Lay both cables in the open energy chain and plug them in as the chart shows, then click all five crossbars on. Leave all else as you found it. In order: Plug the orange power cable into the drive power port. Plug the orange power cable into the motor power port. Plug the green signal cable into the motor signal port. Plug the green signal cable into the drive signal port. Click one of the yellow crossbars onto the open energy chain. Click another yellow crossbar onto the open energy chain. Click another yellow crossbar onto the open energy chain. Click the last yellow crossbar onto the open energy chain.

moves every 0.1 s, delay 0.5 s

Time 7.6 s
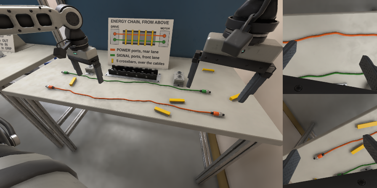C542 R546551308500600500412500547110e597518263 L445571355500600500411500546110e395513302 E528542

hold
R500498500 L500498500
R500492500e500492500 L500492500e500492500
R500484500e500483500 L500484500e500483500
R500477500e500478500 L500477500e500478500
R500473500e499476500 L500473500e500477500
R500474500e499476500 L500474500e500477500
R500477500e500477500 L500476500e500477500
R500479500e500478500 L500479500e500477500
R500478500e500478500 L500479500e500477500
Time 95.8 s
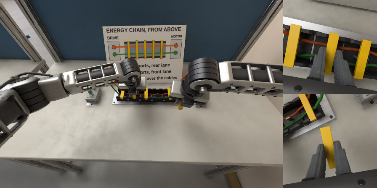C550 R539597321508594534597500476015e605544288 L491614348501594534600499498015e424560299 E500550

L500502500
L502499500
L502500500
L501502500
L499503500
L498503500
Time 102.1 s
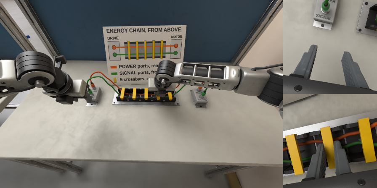C550 R520616347500594534600500498015e585552299 L442593321501594534600500498044e379544267 E500550

hold
hold
R501493499
R500481497
R500467490500501500504
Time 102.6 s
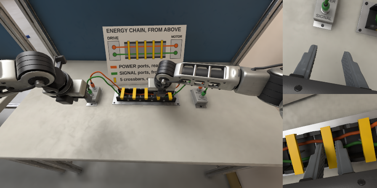C550 R520616347500594534600500499033e585552299 L442593321501594534600500498044e379544267 E500550

R500457479
R500454471500500500509
R499456468
R499464470499500500511
R500473476e502484501
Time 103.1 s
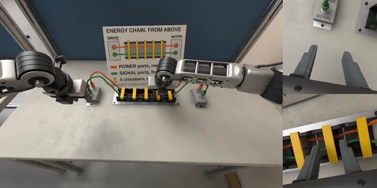C550 R520608345500594534600500498033e586549299 L442593321501594534600500498044e379544267 E500550

R500484485
R500493494
hold
R500500500
hold
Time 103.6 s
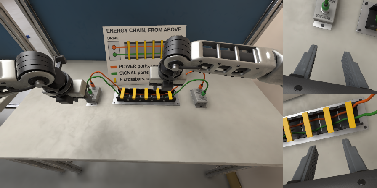C550 R520588330500594534600501498044e591540299 L442593321501594534600500498044e379544267 E500550

hold
hold
hold
hold
hold
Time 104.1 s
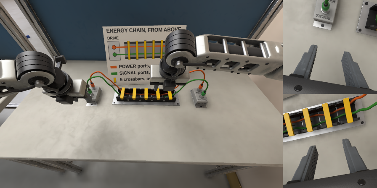C550 R520586329500594534600500498044e591538299 L442593321501594534600500498044e379544267 E500550

hold
hold
hold
hold
hold
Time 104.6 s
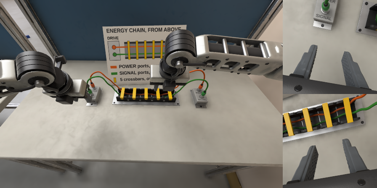C550 R520586329500594534600500498044e591539299 L442593321501594534600500498044e379544267 E500550

done
